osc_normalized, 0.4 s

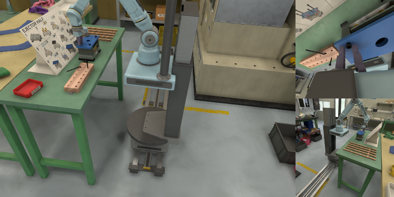R 518 41 947, 0 0 -100, -29 -96 0, 17. Base. Camera -92 1323 1597, 8 -77 -63, -99 -14 4

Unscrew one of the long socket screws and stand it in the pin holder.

[0.043, -0.082, 0.001, 0.000, 0.000, 0.000, 0.58, 0.000, 0.000, 0.000]
